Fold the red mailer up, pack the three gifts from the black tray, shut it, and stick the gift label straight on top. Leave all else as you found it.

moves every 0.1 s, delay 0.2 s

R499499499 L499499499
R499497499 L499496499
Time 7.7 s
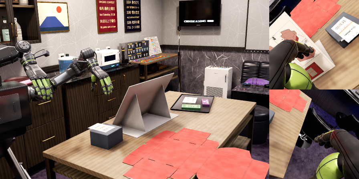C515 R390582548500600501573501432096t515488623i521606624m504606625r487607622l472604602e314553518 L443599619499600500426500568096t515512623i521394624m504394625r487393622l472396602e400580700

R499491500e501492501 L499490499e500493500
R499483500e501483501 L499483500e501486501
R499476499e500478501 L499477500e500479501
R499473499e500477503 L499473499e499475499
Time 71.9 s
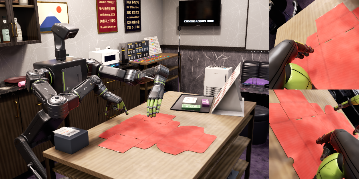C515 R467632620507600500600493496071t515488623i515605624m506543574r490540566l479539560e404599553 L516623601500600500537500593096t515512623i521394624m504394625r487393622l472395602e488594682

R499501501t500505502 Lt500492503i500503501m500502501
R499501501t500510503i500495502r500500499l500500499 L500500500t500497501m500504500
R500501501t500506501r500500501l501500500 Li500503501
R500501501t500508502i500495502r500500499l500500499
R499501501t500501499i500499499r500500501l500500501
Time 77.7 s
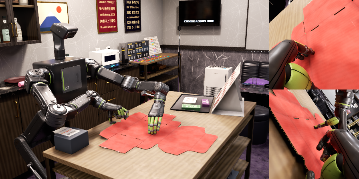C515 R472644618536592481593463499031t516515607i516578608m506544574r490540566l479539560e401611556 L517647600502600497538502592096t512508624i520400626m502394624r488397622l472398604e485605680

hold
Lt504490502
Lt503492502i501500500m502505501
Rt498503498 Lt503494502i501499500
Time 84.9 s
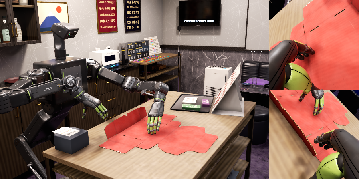C515 R441622583501598517600500492095t515492624i521602625m504603625r487602622l472602604e351586537 L516646601501600499538501593093t514505625i521399626m503396625r488397622l472398604e485606683

R499501502t499502499i500503498m500495500l500499501 L470498525
Rt499499499i500501498r500496500l500498501 L471499525m500499500
R499501501t500496498m500495500r500497500l500497501 L473499523
R499501501t500504500i500504499m500498500 L476499520
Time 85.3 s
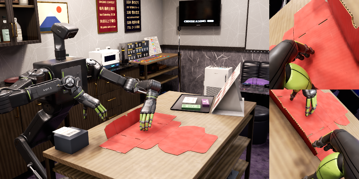C515 R440623584502598517600500492076t515504626i521591628m504599625r488598622l472599605e351586537 L505645611501600500538499592095t515508624i521398626m504398625r488397622l472398604e487612698

R499501502t500502500i500505499m500497500r500497500l500499500 L483504514
R499501502t500504500i500499499m500495500r500496500l500496502 L491509508
R499501501i500491499r500496500 L496512504
R499501501t500501500i500496500m500499500r500498500l501497501 L498517503
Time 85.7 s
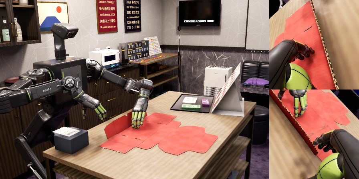C515 R440623584502598517600500492079t515502625i521598626m504595625r488594622l472596606e351587537 L495646619501600500538499592096t515509624i521398626m504397625r488397622l472398604e486616709

Rt500513500i500497501m500496500r500498500l501498501 L498517502i500499500
Rt500500499i500498500m500498500 Lt501499501m502501502
R501500500t500508500i500494500m500497500
Rt500494500i500499499m500501500 Lt501498501m502500503
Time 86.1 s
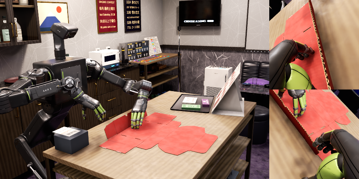C515 R439624584502599517600500492071t515506625i521592626m504591625r488591622l473591609e351587537 L494647620501600497538502593096t514510623i521398626m503398624r488397622l472398604e485618711

R501501500 Lt501497501m502500503
R500510500m500501500
R500521500 Li500498499m503499503
R501531500e497507501 Lt501497501
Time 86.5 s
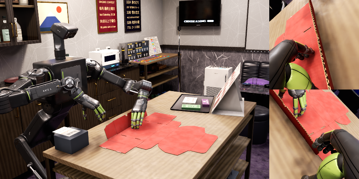C515 R439624584502599517600500492067t515507625i521589625m504589625r488590622l473592608e351587537 L494647619501600497537503593096t515510624i521399626m503398624r488397622l472398604e485618711

R503535500 Li500497499
R510526495500502500500 Lt501497501
R519514489500505500500 Li500497499
R524505486500507500500 Lt501497501
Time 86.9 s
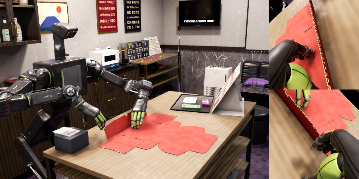C515 R440636584502599517600500492070t515505625i521590625m504590625r488590622l473592608e350590538 L494647619501600496537504593095t515509624i521400626m504398625r488397622l472398604e485618711

R524501486500508500500t500498500i500501500m500501500r500501500l500501500
R525500488500509500500 Lt501496501i500499500
R525499492500510500500 Lm503498502
R527499498499512500500m500502500
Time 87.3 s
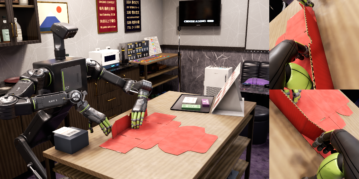C515 R448640579503598517599500483070t515505625i521590625m504589625r488590622l473592608e356593538 L494647619501600496537504593095t515509624i521400626m504398625r488397622l472398604e485618711

R529499505499513500500 Li500499500
R529499513500513499500m500501500e538507508
R527498518500513499500t500502500i500499500m500498500r500499500l499500500e539505510
R523497522500512500500t500505500i500497500 Lt500496501m502498501
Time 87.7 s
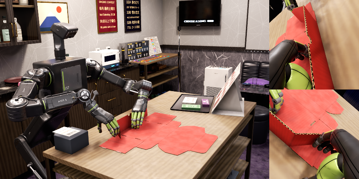C515 R460640577506599516594500466072t515503625i521590625m504591625r488591622l473591608e368597539 L494647620501600496537503593096t515509624i521398625m504398626r488397622l472398604e485618711

R519497524500511500500t501515500i500491500m500495500r500496500l500497501
R513498521499507500500t501527497i500485499m500492499
R509498518499504500500t502532494i500482498m500489498r500494500l500497500
R506498513t499494500i501502500m500497500r500496500
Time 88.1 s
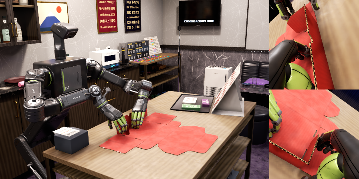C515 R471639587509598515586500448059t516512625i520584625m504587625r488588622l473588610e387600545 L494647620501600496537503593096t515509624i521399626m504397625r488397622l472398604e485618711

R505497510i501506501m500498501r500495500l499497499 Lt500496500
R504498508t501482501i501509501 Lt500495500m501499501
R502499508t500496500i501501500m500496500r500495500l500493499
R501499506t500503500i500498500m500497500l500498499
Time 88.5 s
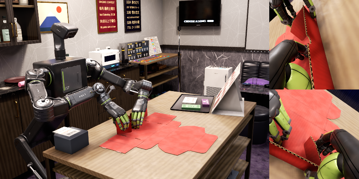C515 R474638592509599514584500446048t515518624i521580625m504581625r488583622l473584611e392600547 L494647620501600496537503593096t515509624i521399626m504397625r488397622l472398604e485618711

R500499506t500506500i500501500m500495500r500496500l500497500 Lt500495501
R500499505t500505500i500501500r500496500l500499500 Lt500495501
R501500505t501504500i500497500m500499500r500495500l500496500
R501500504t501518497i500488499m500497499 Li500498499
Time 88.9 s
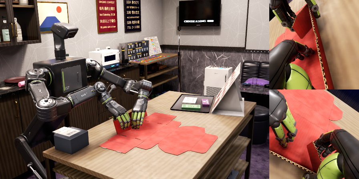C515 R474638595509599514584500446050t515514624i521581625m504577625r488578622l473579609e394601548 L494647620501600497537503593096t515508623i521399626m504396625r488397622l472398604e485618711

R501500504t503531492i499481497m500493498 Lm502501502
R501500505t503534489i499481496m500492497
R502500505t504528490i500483496m500491498r500499500l500499500e504497501 Li501497499
R503499503t504520492i500485496m500489498r500491500l500492500
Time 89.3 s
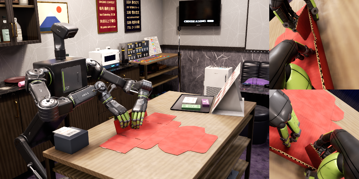C515 R474638597509599514585500447030t515528623i521572625m504573624r488574622l472576609e396601549 L494647620501600497537503593095t515509623i521400626m504397625r488397622l472398604e485618711

R504498502m500491499r500490500l500491500 Li501496498
R504498503t506519492i500488497m500492499r500490500l500490500
Rt506520491i500487496m500495499r500494500l500493500 Li500495498m501501503
Rt507522490i500486495m500494499r500495500l500495500 L497517502504501500500
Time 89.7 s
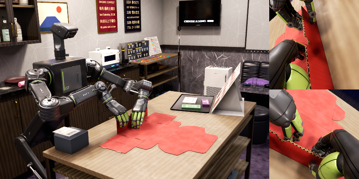C515 R474638599509599514584500446005t513540620i520560623m504560622r488567622l472569609e397600550 L494647620500600497537503593096t515509623i521400626m504397625r488397622l472398604e485618711

Rt507523490i499486495m500494499l500496500 Li500495497
Rt507524489i499485495m500494499r500497500 Li500497499
Rt508525489m500493498r500497500l500497500 Lt499495501i500498499
Rt508526488i500483494m501492497r500497500l500497500
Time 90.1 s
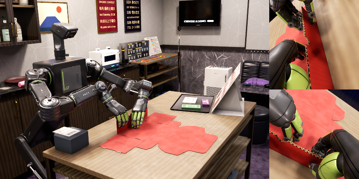C515 R474638599509599514584500446004t513540621i521559623m504558623r488560622l472562609e397600550 L494647620500600496537503593096t515509623i521399626m504398626r488397622l472398604e485618711

Rm501491496r500497500
Li500497499
Rt509527487 Lm502500501
hold
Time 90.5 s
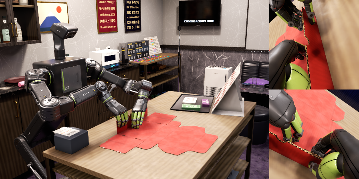C515 R474638598509599514584500446003t513539622i521559624m504557623r488556622l472558609e398600550 L494647620500600496537503593095t515509623i521401626m504398625r488397622l472398604e485618711

hold
R504500503t508524489i499486494 L498512502
R504499503t506516494i500491497m500495498 L499506502i500496499
R504498503t502506498i500497499m500498499 L499500501t500495501
Rt500499500i501501500m500501500r500501500l500501500 L499493501t501492502i500500499m501506500r500506500l500504502
R501497502t500497500i500503500m500503500r500504500l500504500 L500486501t501493501i500509500m499510500r500512500l500509504
R499496501t500500499i500501500m500501500r500501500l500501500 L501479501t501495500i500512500m499509499r500512500l500509504
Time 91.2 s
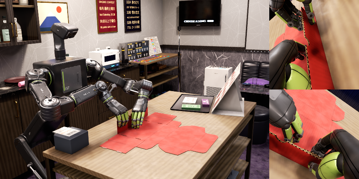C515 R475638599509599514584500446005t513539622i521559625m504557624r488556622l472558609e398600550 L495646620500600498538502593092t514505624i521398626m505397626r488397622l472398604e485617710

R499493500t500499500i500502500m500502500r500503500l500503500 L501475501t500499499m499504499r500505500
R500489500t500490500i500510500m500509500r500514500l501510500 L502472502t500498500m500504500r500502500
R501479499t501473501i500522500m500518501r500521500l500522500 L502471502500500500500t500498500m500501500
R502472499500499500500t503458500i499539499m500531502r500528500l498530499 L502471504500499500500t500489500i500505500m500504500
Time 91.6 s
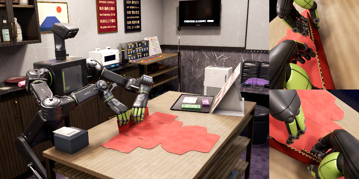C515 R476636599509599514585500447010t513536622i521562625m504560624r488558622l472560609e398599550 L495639620500600500538500592075t515498625i521409625m504407625r488409622l472407608e487613709

R502474500499493500500t503452496i500536498m500534501r500529499l499527496 L501473509500496501500t500498500i500502500m500501500
R503480501498487500500t501477499i500521499m500525500r500523499l501518495 L500477514500493502500t500490500i500506500m500504500
R505489502498484500500t500495500i500504500r500514499l502509496 L499486517499491502500t500504500i500498500m500501500
R505496503498482499500r500507499l501507497 L498495520500490502500
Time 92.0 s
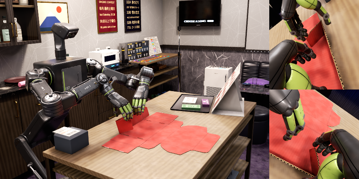C515 R477627599509599514587499450083t515496624i521599625m504589626r488588623l470592609e400595549 L496627622500600500536500593065t515492625i521413625m504410625r488410622l472408608e489608709

R505499503498481499500t500504502i500497501r500503500l500504498 L497499521500490502500m500499500e497500526
R505500502498481500500 L497499521500489502500
R505500502498482500500e498496498 L497500521500489502500
R504499502497482499500 L497499520500489502500
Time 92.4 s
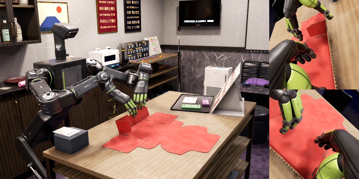C515 R480624600505599512598498479096t515491624i521603625m504602625r488603621l472600604e398593548 L496623632496600499520501598069t515495625i521411625m504411625r488410622l472408608e489607722

R504499502497481499500 L496499521500489502500
R504499502498481500500 L496499521500489502500
R505499503498481500500 L497500520500490502500
R505499503498482499500 L497500520500490502500
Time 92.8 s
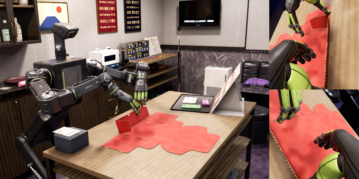C515 R482624600503600509600497503096t515491624i521602625m504602625r488603622l472601604e398591548 L495623640494600499505502600069t515495625i521411625m504411625r488410622l472408608e487608730

R504500502498482499500 L497499521500489502500
R504500502497481500500 L497499521500489502500
R504499503497481499500 L496499520499489502500
R504498503498481499500 L496499520499489502500
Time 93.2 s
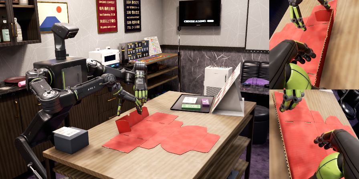C515 R484624601501600507595497531096t515491624i521602625m504602625r488603622l472601604e399591549 L494624649491600497488502599069t515495625i521411625m504411625r488410622l472408608e483606741

R504499502498481500500 L496499521500490503500
R504501502498481500500 L497499521500490503500
R503508502498483499500 L497499520500489502500
R502517502498485499500 L496500520500489502500
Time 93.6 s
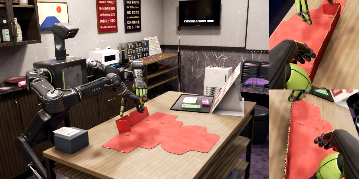C515 R487624602500600503582498557096t515491624i521602625m504602625r488603622l472601604e403592551 L493624658488599495472502596069t515495625i521411625m504411625r488410622l472408608e478603752

R499529502498490500500 L496503520500490502500
R497539502 L497508518500490502500
R494537502e494517500 L498516513500493501500
R492531503e493514499 L498522507500496500500
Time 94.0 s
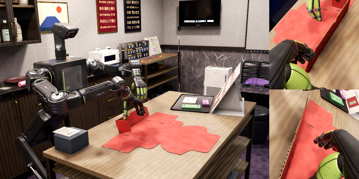C515 R488632603500600500568500574096t515491624i521602625m504602625r488603622l472601604e406596554 L493624667486599492457501590069t515495625i521411625m504411625r488410622l472408608e471597763

R492523503e494511499 L498523503
R493518502e495509500 L499521500
R495516501e497508501 L499518500
R496521501e499509503 L499513500
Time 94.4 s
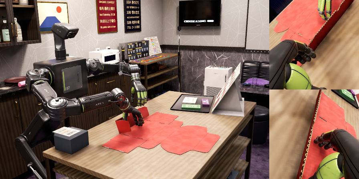C515 R486646605500600500567500574096t515491624i521602625m504602625r488603622l472601604e404602554 L492633670485598491450501587069t515495625i521411625m504411625r488410622l472408608e467593769

R496521500m501502502e500507503 L500507500
hold
R496520499499499504500t501503501m502504503
Ri501501500 L501500498
